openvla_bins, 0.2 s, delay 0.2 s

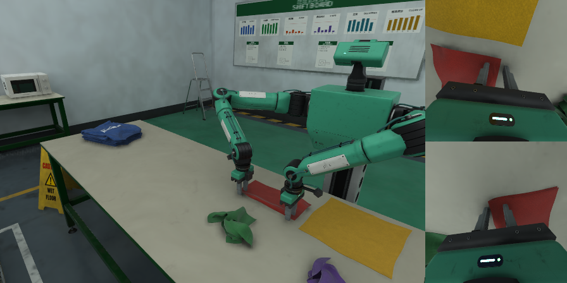R 142 232 1156, 5 91 42, 70 -32 63, 32. L 317 298 993, 4 91 41, -70 32 -63, 32. Base. Camera 1459, 0 -93 -37

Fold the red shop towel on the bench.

129 127 129 131 129 126 44 129 128 129 130 129 126 44 128 128 128
